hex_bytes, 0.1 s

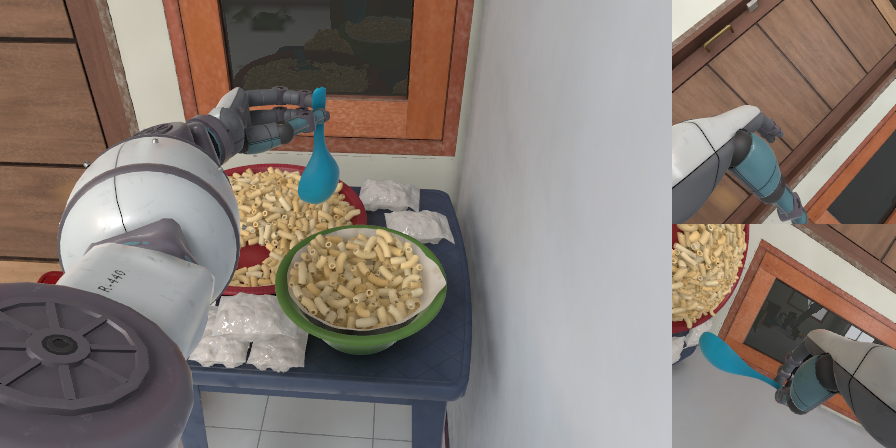R -40 378 749, 92 7 39, -39 -4 92, 0, tips 22 46 153, 33 67 154, 10 65 154. L -827 454 870, 90 2 43, 40 28 -87, 119, tips 21 13 152, 30 -130 154, 6 -130 154. Camera 1351, -1 61 79, 100 2 0

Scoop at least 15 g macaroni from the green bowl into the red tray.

80E7047E481A7F27D7FFF8008008008008008008008008007FF7FC7F9801800800000800800800800800800800800800
